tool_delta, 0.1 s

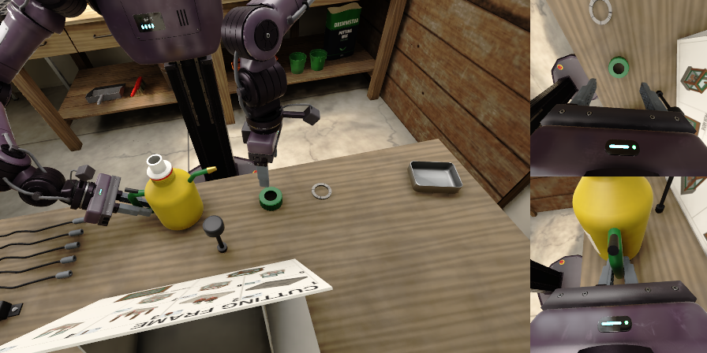R -327 551 380, 78 61 12, 15 0 -99, 16. L -22 458 415, 0 100 0, -21 0 -98, 80. Base. Camera 1375, -5 76 64, 100 6 0

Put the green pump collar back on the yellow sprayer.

R500500500500500500484 L500500538500500500500 B500500500
